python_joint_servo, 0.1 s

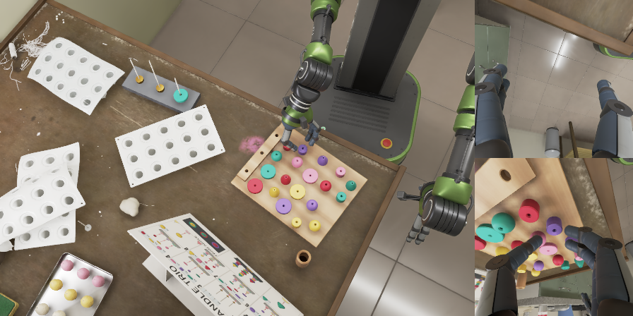R joints -6 -12 103 -25 -53 -112, 492 -185 58, 26 25 -93, -69 72 0, 32, tips 0 -25 145, 12 24 146, -12 24 146. L joints -5 46 30 4 -116 6, 627 163 94, 0 0 -100, -100 0 0, 126, tips 0 75 145, 12 -74 147, -12 -74 147. Torso joints 691. Camera 1074 -136 1357, -35 -16 -92, -28 96 -6
right.servo_j([-0.105, -0.203, 1.794, -0.438, -0.931, -1.947])
right.gripper.move(0.032)
right.move_thumb(0.000, -0.025, 0.145)
right.move_index(0.012, 0.024, 0.146)
right.move_middle(-0.012, 0.024, 0.146)
left.servo_j([-0.093, 0.800, 0.524, 0.067, -2.018, 0.103])
left.gripper.move(0.126)
left.move_thumb(0.000, 0.075, 0.145)
left.move_index(0.012, -0.074, 0.147)
left.move_middle(-0.012, -0.074, 0.147)
torso.move(0.691)

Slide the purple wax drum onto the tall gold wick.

right.servo_j([-0.110, -0.189, 1.719, -0.460, -0.881, -1.910])
right.move_thumb(0.000, -0.026, 0.145)
right.move_index(0.012, 0.023, 0.146)
left.servo_j([-0.093, 0.800, 0.525, 0.067, -2.018, 0.103])
